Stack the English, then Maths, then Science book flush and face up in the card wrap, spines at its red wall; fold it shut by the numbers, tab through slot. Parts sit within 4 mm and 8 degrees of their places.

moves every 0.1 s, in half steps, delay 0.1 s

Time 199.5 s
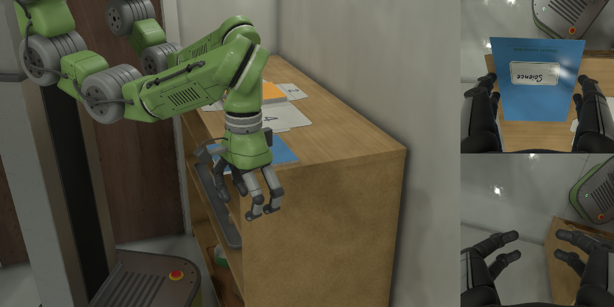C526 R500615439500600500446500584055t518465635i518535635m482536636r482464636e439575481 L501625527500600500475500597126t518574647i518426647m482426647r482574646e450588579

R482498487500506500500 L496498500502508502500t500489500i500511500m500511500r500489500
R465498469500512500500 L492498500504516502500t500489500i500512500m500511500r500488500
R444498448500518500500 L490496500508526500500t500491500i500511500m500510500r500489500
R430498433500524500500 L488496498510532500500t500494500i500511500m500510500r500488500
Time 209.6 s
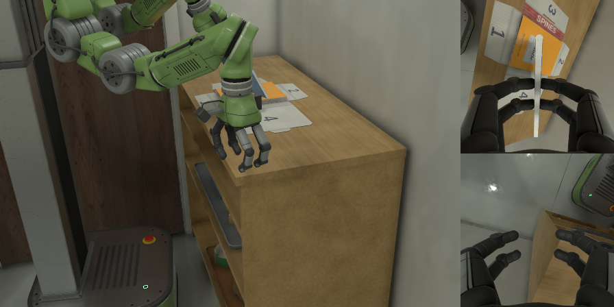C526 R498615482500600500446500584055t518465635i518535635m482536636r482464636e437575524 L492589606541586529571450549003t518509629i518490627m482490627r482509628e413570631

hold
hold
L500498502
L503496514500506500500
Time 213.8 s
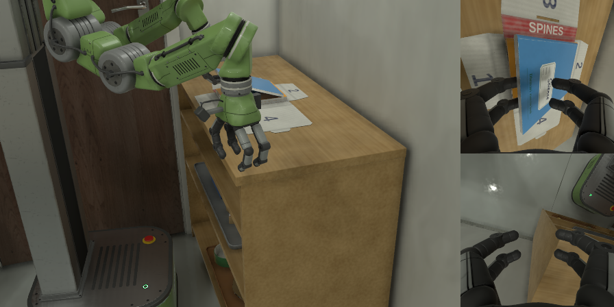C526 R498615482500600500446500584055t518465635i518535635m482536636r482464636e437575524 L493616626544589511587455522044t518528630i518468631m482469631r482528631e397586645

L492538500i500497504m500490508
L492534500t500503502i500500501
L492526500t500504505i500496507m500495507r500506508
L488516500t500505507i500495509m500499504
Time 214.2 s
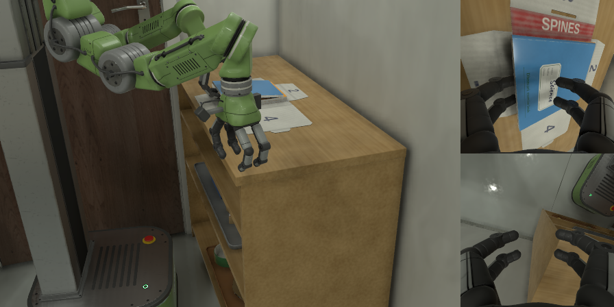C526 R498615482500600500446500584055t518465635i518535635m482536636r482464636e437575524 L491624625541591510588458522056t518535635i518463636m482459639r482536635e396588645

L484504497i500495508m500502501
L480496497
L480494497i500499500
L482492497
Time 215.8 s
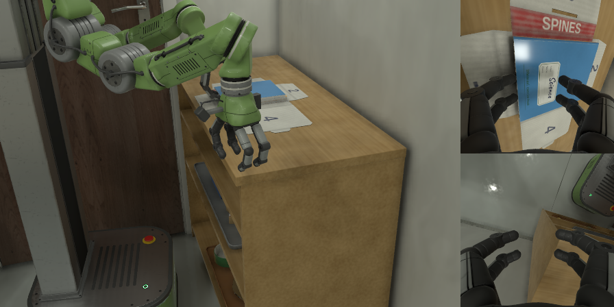C526 R498615482500600500446500584055t518465635i518535635m482536636r482464636e437575524 L491624625541591510588458522066t518541642i518459642m482458643r482541642e396588645

hold
hold
Lm500501500
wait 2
L500498502
hold
L502498502
Lm500502499
L502500504
L502500504
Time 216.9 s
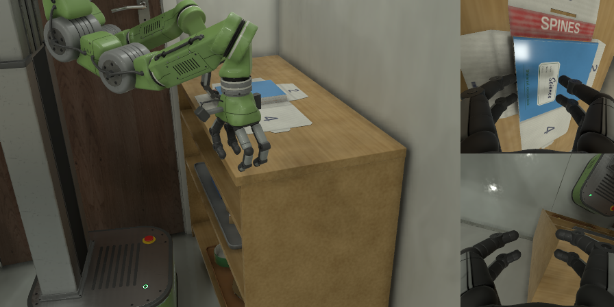C526 R498615482500600500446500584055t518465635i518535635m482536636r482464636e437575524 L492624625541591510588458522066t518541642i518459643m482459643r482541642e397588645

Lm500501500
L500498502
hold
hold
L494498500
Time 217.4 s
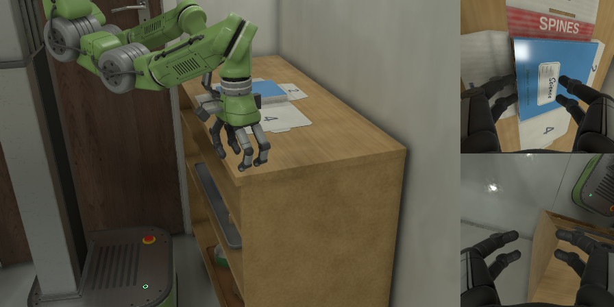C526 R498615482500600500446500584055t518465635i518535635m482536636r482464636e437575524 L492624626541591510588458522066t518541642i518459643m482459642r482541642e397588645

L488490500
L486466498m500500501
Re500502500 L486442498m500499500e502476500
L488444500
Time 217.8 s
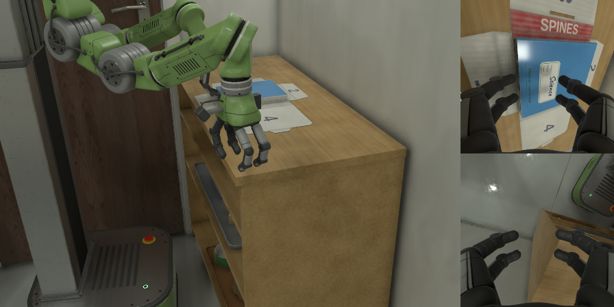C526 R498615482500600500446500584055t518465635i518535635m482536636r482464636e437575524 L491619625541591510588458522066t518541642i518459643m482460643r482541642e396586645

L494460500
L496480500
hold
hold
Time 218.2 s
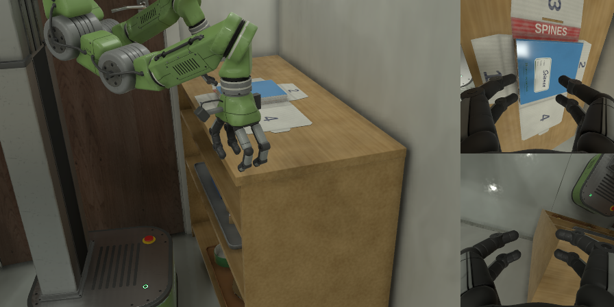C526 R498615482500600500446500584055t518465635i518535635m482536636r482464636e437575524 L489612625541591510588458522066t518541642i518459642m482459643r482541642e397584645

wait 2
Lt500506504i500495504m500495504r500506504
Lt500511504i500489504m500489504r500512504
Lt500515503i500485503m500485503r500516503
Lt500515501i500484501m500483501r500516501
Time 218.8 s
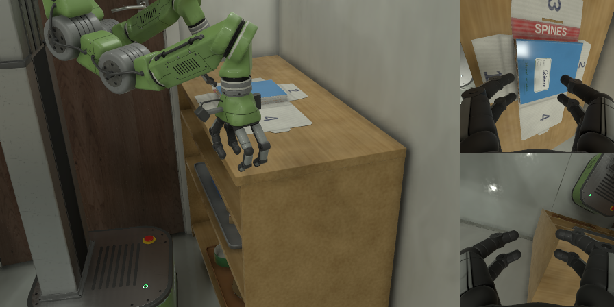C526 R498615482500600500446500584055t518465635i518535635m482536636r482464636e437575524 L489612625541591510588458522078t518547645i518453646m482453646r482547646e397584645

Lt500516500i500483500m500482500r500517500
Lt500517500i500483500m500483500r500517500
Lt500511501
Lt500506500
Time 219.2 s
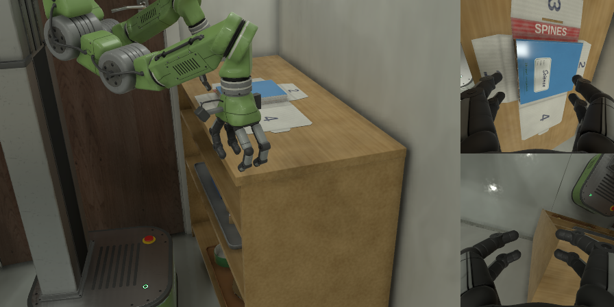C526 R498615482500600500446500584055t518465635i518535635m482536636r482464636e437575524 L489612625541591510588458522126t518571647i518429647m482428647r482571647e397584645

hold
hold
Rt500496506i500506508m500506508r500494508
Rt500490511i500511511m500511511r500489511
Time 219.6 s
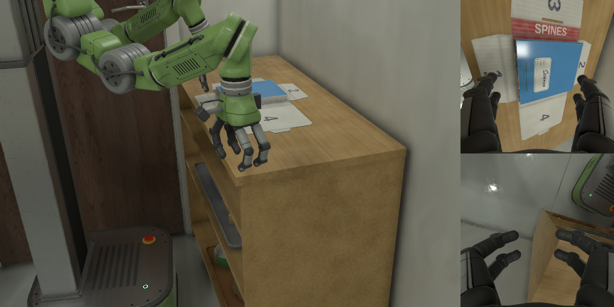C526 R498615482500600500446500584055t518465636i518536636m482536636r482464636e437575524 L489612625541591510588458522126t518574647i518426647m482426647r482574647e397584645

Rt500487509i500513509m500515509r500485509
Rt500485505i500516504m500516504r500484504
Rt500481501i500517501m500517501r500483501
Rt500481500i500519500m500518500r500483500
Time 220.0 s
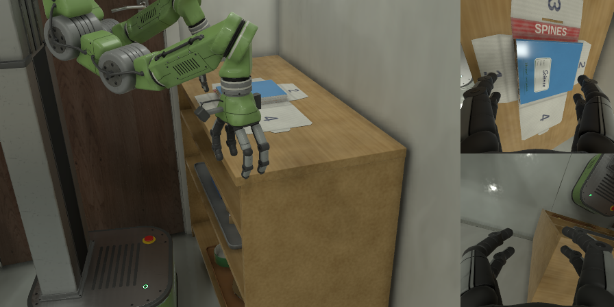C526 R498615482500600500446500584090t518448647i518554647m482554647r482445647e437575524 L489612625541591510588458522126t518574646i518426647m482426647r482574647e397584645

Rt501484501i500517500m500517500r500483500
Rt501491501
Rt500494500i500505500r500495500
Rt500496499
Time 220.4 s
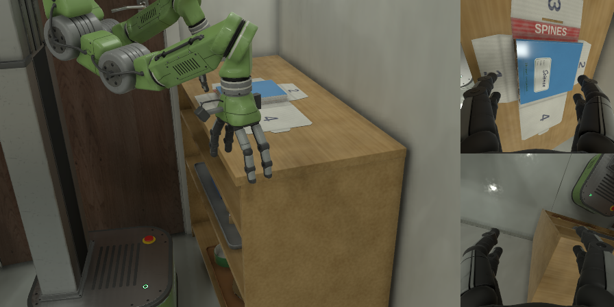C526 R498615482500600500446500584126t519429647i518573647m482574647r482426647e437575524 L489612625541591510588458522126t518574646i518426647m482426647r482574647e397584645

R498498504t500498499 L500500504
R503498518500494500500 L505502514500500504500
R509500540500486500500 L515504531498502512500
R517502577500476500500 L530510555495506522500
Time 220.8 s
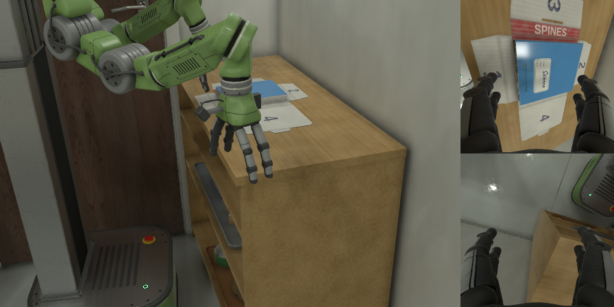C526 R498615485500600500444500583126t519426646i518574647m482574647r482426647e437576526 L490613627539592510589460522126t518574646i518426647m482426647r482574647e399583644

R528504609500466500500 L545514578495508530500
R533506627500458500500 L553518592497508536500
R535506633502456500500 L555518598497508540500
R533508635502456500500 L553518596497508538500
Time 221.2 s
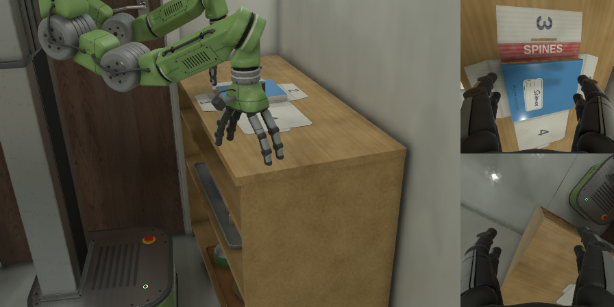C526 R504616504500600499427500568126t519426646i518574647m482574647r482426647e436577534 L498616640520598506596479518126t518574647i518426647m482426647r482574647e413579644

R535506635502456500500 L551516590499508536500
R533506637502456500500 L538512569499508528500
R533506637502454500500 L522506545499506516500
R533506635502454500500 L507504520502502506500
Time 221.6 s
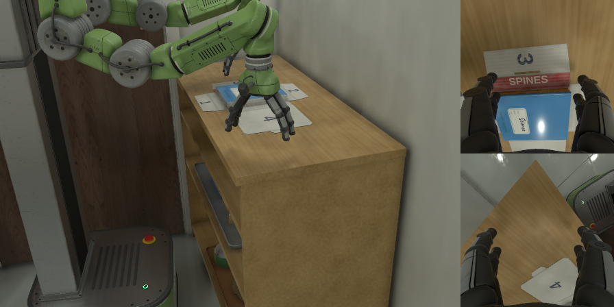C526 R511618533499600499409499541126t519426646i518574647m482574647r482426647e438578543 L509620659494600502599506513126t518574647i518426647m482426647r482574647e436568650

R533504633504456500500 L500500506
R535504633502456500500 L498498500502500500500
R535506633502456500500
R535506631502456500500
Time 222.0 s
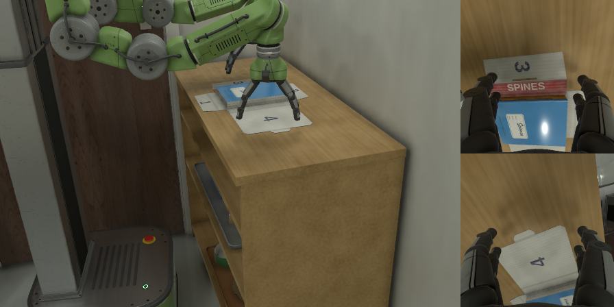C526 R519620562498600499400498509126t519426646i518574647m482574647r482426647e446576553 L510620662490599503599509512126t518574647i518426647m482426647r482574647e439566651

R534506623502460500500
R525502595502470500500
R516500563502480498500
R507498528502490498500
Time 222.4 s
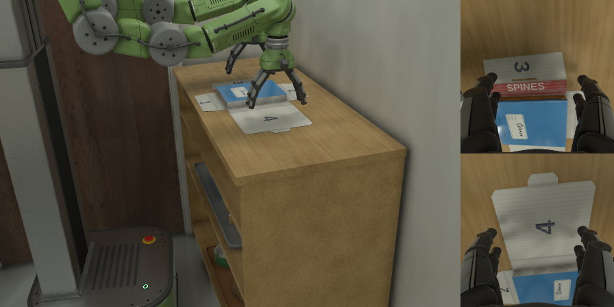C526 R526621588497600499402496480126t519426646i518574647m482574647r482426647e455572564 L510620662490599503599509512126t518574647i518426647m482426647r482574647e439566651

R500498506502496498500
hold
hold
hold
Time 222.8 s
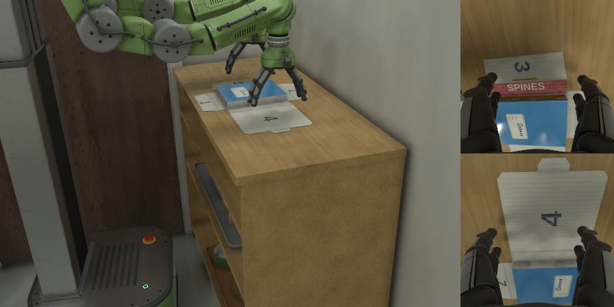C526 R526621591498600499403498475126t519426646i518574647m482574647r482426647e456571566 L510620662490599503599509512126t518574647i518426647m482426647r482574647e439566651

hold
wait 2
R498498496 L498500498
hold
L498498498
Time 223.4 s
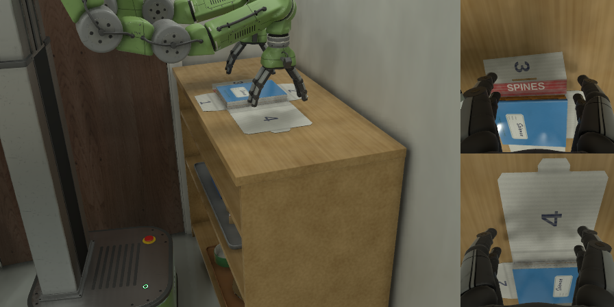C526 R527621591498600499403498475126t519426646i518574647m482574647r482426647e456571566 L510620662490599503599509512126t518574647i518426647m482426647r482574647e439566651

hold
hold
R498508500e506512502 L496508498
R498518500 L496518498
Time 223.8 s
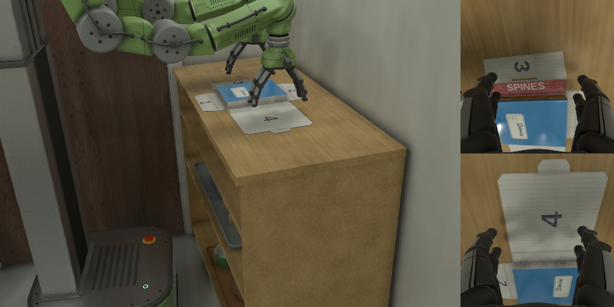C526 R527621591498600499403498475126t519426646i518574647m482574647r482426647e456571566 L510620661490599503599509512126t518574647i518426647m482426647r482574647e439566651

R498526500 L498526498
R500526500 L500526500
R498528500 L498528498
R498524500 L498524500
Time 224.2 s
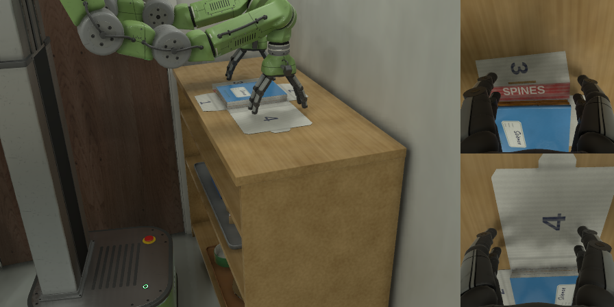C526 R527627591498600499403497475126t519426646i518574647m482574647r482426647e456574566 L510626661490599503599509512126t518574647i518426647m482426647r482574647e439570651

R498518500 L498518500
R496516498 L496514500
R494508498 L492510496
R488506496 L486508494
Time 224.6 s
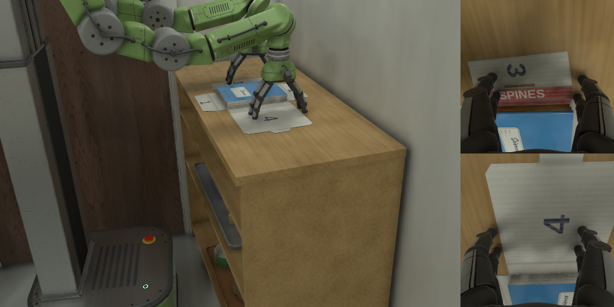C526 R527631591498600500403498475126t519425646i518574647m482574647r482425646e455576566 L510629661491600503599508512126t518574647i518426647m482426647r482575646e439572651

R478506493 L480506489
R470506491t500502501r500502501 L473506485r500496501
R466506491m500500499r500503501 L467504485500500502500t501499500r500494502
R466506491r500504501 L466502487t501498501r500492503
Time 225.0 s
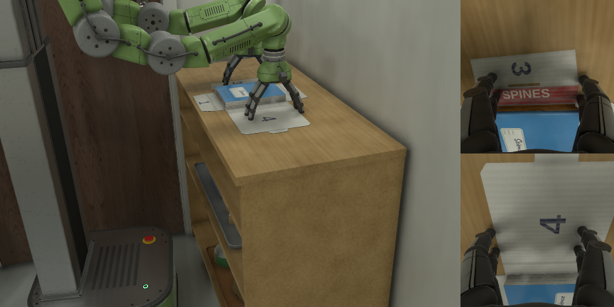C526 R523631590499600500403499475126t519424646i518574647m482574647r482424646e452578565 L506630659492600503599507512126t518576646i518426647m482426647r482579644e435574650

R468506493 L468502489r500491503
R472506495t499503501r500504501 L472502491498500504500t500498501r500491504
R478506495 L480504493r500491504
R484506495t500504501 L486504496r500491504
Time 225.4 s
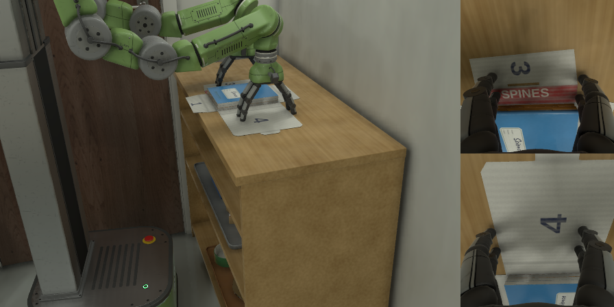C526 R517631589499600500403499475126t518425646i518575646m482575646r482425646e447581563 L500630658492600503599507513126t519574646i518426647m482426647r482577645e429575649

Rr500504502 Lr500490504
Rt500504502m500499501
R498504500i500499501 L496502502r500489504
R500500500r500505502 L498500506t499498501
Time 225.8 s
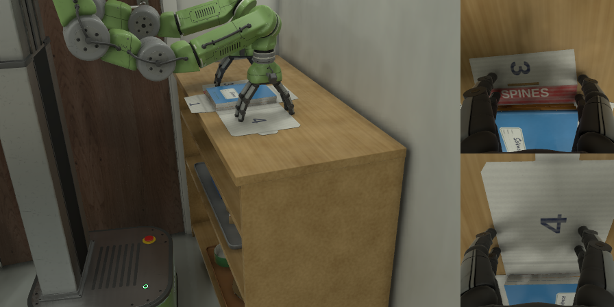C526 R517631589499600500403499475126t518425646i518575646m482575646r482425646e446581563 L500630657492600503599507513126t519574647i518426647m482426647r482577646e428575649

R502498500i500498501m500498501 L500496508r500489504
R502492500 L500492508r500490503
R502480500i500499500m500499500 L500482506t500501500r500491503
R502470500m500501500r500500501 L500470504t500501499
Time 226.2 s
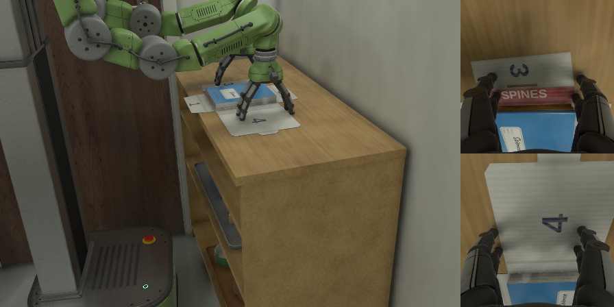C526 R518630589498600500403498475126t518428648i518573647m482573647r482429648e447580563 L500629659491600502599508512126t518572647i518426647m482426647r482570648e429575649

R500460500t500498499r500497499 L500458502t500501499r500502500
R498458500m500501500 L498456500r500507498
R498472498 L498472498r500508497
R498488498i500501500 L498490498
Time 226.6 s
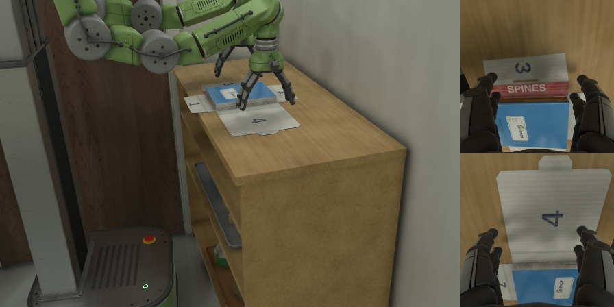C526 R518622589498600500403498475126t518427647i518573647m482575647r482427647e448577564 L500621660491600503599509512126t518573647i518426647m482426647r482570648e430570650

Rt500499500
hold
hold
hold
B501504497
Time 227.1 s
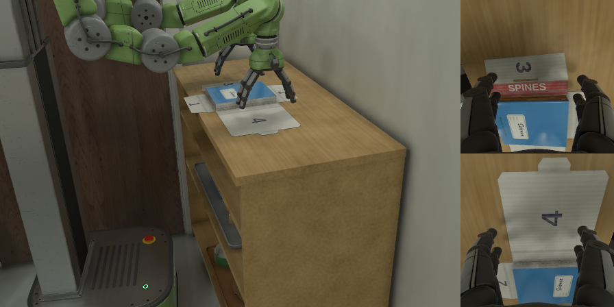C526 R518621589498600499403498475126t518426647i518574647m482575647r482426647e449576564 L500620659491600503599509512126t518574647i518426647m482426647r482574646e430570650

L498498500 B502515487
B505529473
B507542462
B509548457
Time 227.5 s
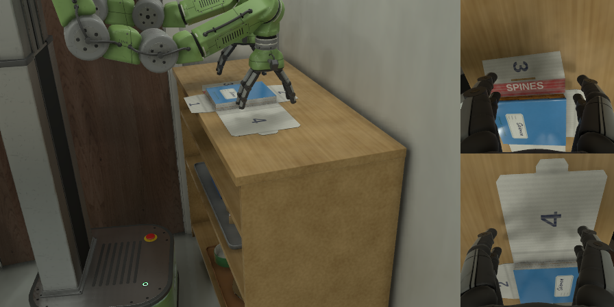C526 R518621588498600500402498479126t518426647i518574647m482575647r482426647e448576567 L503620659491600504599509508126t518574647i518426647m482426647r482574646e433570654

B509548457
B508542462
B505530473
B502514486
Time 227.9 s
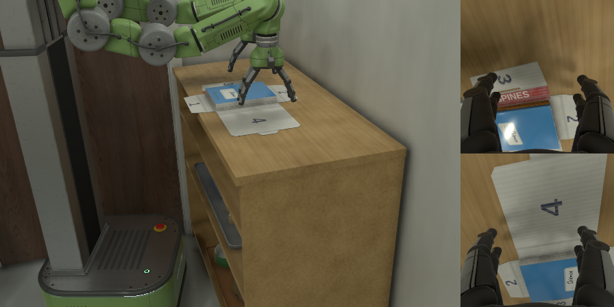C526 R519621594498600499400498491126t518426647i518574647m482575647r482426647e446576579 L513621666491600503600509496126t518574647i518426647m482426647r482574646e442570667

hold
hold
R496498498
hold
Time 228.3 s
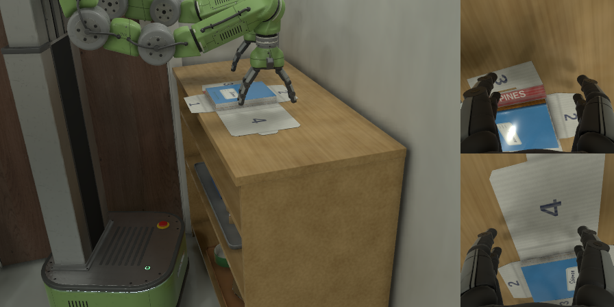C526 R519621592498600500400498494126t518426647i518574647m482575647r482426647e446576581 L514620665491600504599509494126t518574647i518426647m482426647r482574646e444570668

hold
hold
hold
hold
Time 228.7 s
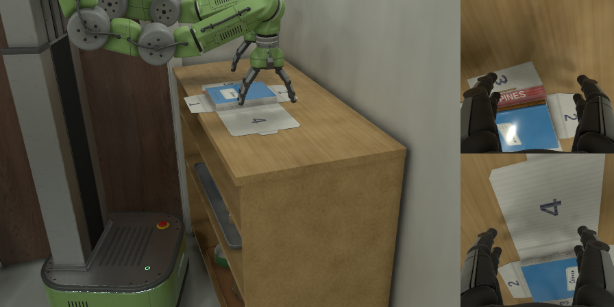C526 R519621593498600500400498494126t518426647i518574647m482575647r482426647e446576581 L515620666491600504599509494126t518574647i518426647m482426647r482574646e444570669

R494498498t500502500i500498500m500498500r500501500 L496498496t500498500i500502500m500502500r500498500
R490498502500500498500t500508500i500492500m500492500r500507500 L496500494500498500500t500492500i500507500m500507500r500492500
R482500505500498496500t500512500i500488500m500488500r500511500 L496500490500496498500t500488500i500512500m500511500r500488500
R476500505500498496500t500510499i500490499m500489499r500511499 L496500488500496498500t500489500i500511500m500511500r500488500
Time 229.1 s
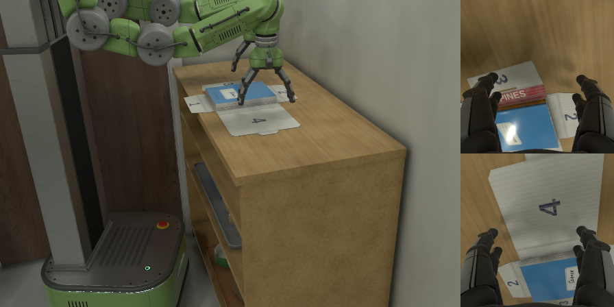C526 R518621593498600500400498494126t518429647i518571647m482571647r482429647e445576581 L514620665491600504599509494125t518570647i518429647m482429647r482571647e444570668

R472500505500498496500t500508499i500490499m500490499r500510499 L497502486498494498500t500492500i500511500m500511500r500489500
R470500505500498494500t500506500i500490500m500489500r500511500 L497502484498494498500t500495500i500511500m500511500r500489500
R470502507500496494500t500505500i500488500m500488500r500512500 L497502484500494498500t500496500i500511500m500511500r500489500
R472500507500496494500t500506500i500488500m500488500r500512500 L495500484500494498500t500495500i500511500m500511500r500489500
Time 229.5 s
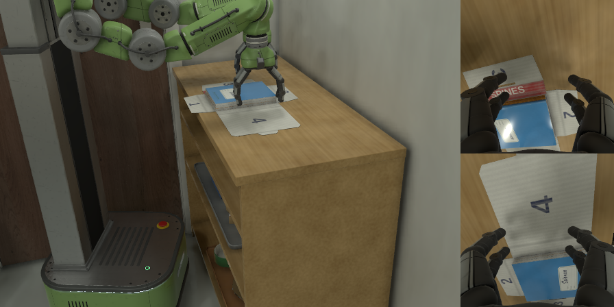C526 R513622594502600500400502492099t518442647i518557647m482556647r482443646e438580581 L514621662493600503600507498098t518558647i518444647m482444647r482556647e443571668

R472500507t500507500i500489497m500488496r500512496 L495500484500494498500t500493500i500511496m500511497r500488495
R472500507502498496500t500508499i500488491m500488490r500512490 L497502484498494498500t500492500i500511492m500511493r500488491
R470500507502498494500t500508500i500487486m500487485r500513485 L497502486498494498500t500491500i500512486m500512487r500488485
R470502507500496494500t500509496i500488487m500489488r500511488 L497500484500494498500t500491496i500511487m500511486r500489488
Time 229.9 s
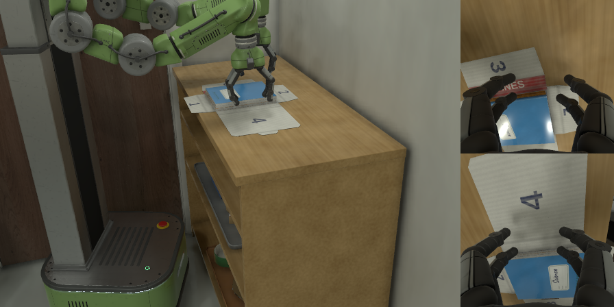C526 R507622596506600501401506490075t518450647i518541643m482540643r482460642e431583580 L514621658494600503600506503075t518550647i518459643m482458644r482540642e442572667

R470502507500496496500t500509492i500492492m500497493r500504493 L497500484500494498500t500491492i500511492m500510491r500490493
R472500507500498496500t500509489i500497497m500497498r500503498 L497500484t500491489i500510497m500510496r500490498
R472500507500498496500t500512488i500498499m500497499r500503499 L497502484498496498500t500489488i500507499m500510499r500494500
R472500507500498494500t500510494i500497499m500497499 L497502484498494498500t500490492i500506500m500506500r500495500
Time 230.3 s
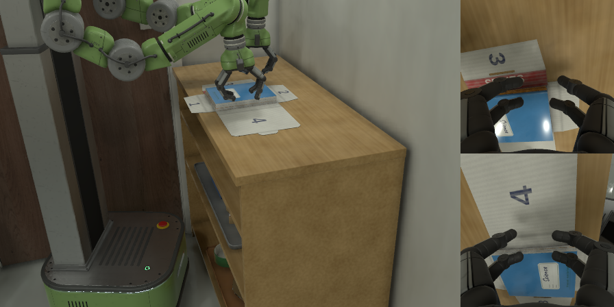C526 R501622597510599501401510488051t518462639i518529631m482531631r482470631e424586579 L513622655495600502600505506049t518538639i518473631m482472631r482527631e441573666

R472502507502498494500t500507502i500487496m500488496r500512496 L495502484500494498500t500492496i500505500m500505500r500495500
R470502505502498496500t500496502i500499500m500499500r500501500 L495500484500494498500t500494499i500504500m500503500
R470500505500496496500t500499497i500503501r500498501 L497500486500494498500t500495499
R472500507500496496500t500501495m500505502 L497502486500494498500t500493500
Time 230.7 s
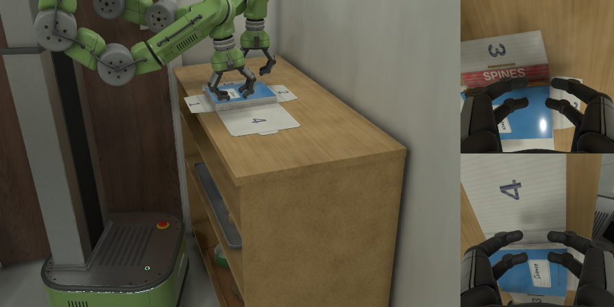C526 R495623599514599502402514486035t518471635i518522629m482523628r482477628e417588578 L513623651496600502599504511031t518526631i518479631m482479631r482520631e441575665

R472502507500498494500 L497502484498494498500t500495498i500505498m500505498r500495498
R472502507502498494500 L497502484498494498500t500498500i500501500m500501500r500500499
R472500507502496496500t500501500 L497500484500494498500t500499499i500503499m500503499r500497499
R472500507500498496500 L495500484500494498500t500499501i500498501m500498501r500502501
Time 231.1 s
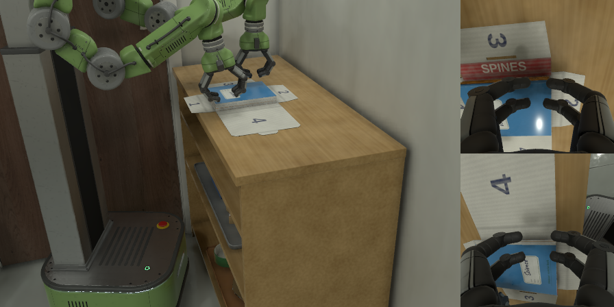C526 R490623600518598503403518484040t518472630i518528630m482527630r482473630e410590577 L512623648497600501599503515021t518520630i518483630m482483630r482517630e440576664

R470502507500498494500 L495502484500494498500
R470502507500498494500 L495502484498494498500
R472500507502496496500 L497500484498494498500i500499500m500499500
R472500507502496496500 L497502486500494498500
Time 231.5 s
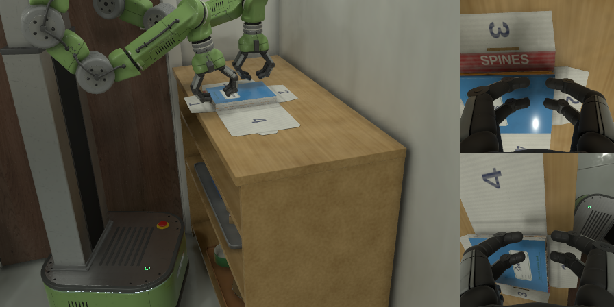C526 R484623602522597504404522482040t518472631i518528630m482528630r482472630e403592575 L512624645499600501598501520022t518519631i518481631m482481631r482519631e439577663

R472502507500498494500 L497502486500496498500
R470502507500498494500 L497500486500496498500
R470502507502498496500 L498500490
R472500507502496496500 L498500494500498500500
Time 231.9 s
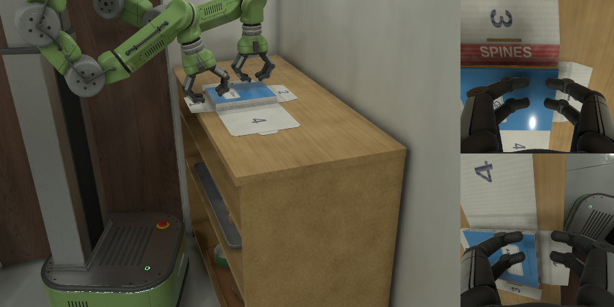C526 R478624603526597505405526481040t518472631i518528630m482528630r482472630e397593572 L511624641500600501597500523022t518519631i518481631m482481631r482519631e439578662

R472500507500496494500
R472502507500498494500
R472502507502498496500
R470500507502498496500
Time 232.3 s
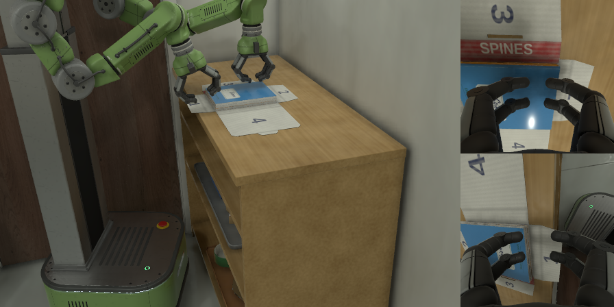C526 R472624605529595506407530479040t518472631i518528630m482528630r482472630e390593569 L511624641500600501597500524022t518519631i518481631m482481631r482519631e439578662

R472500507502498494500
R474500505
R482500505500498496500
R486500503
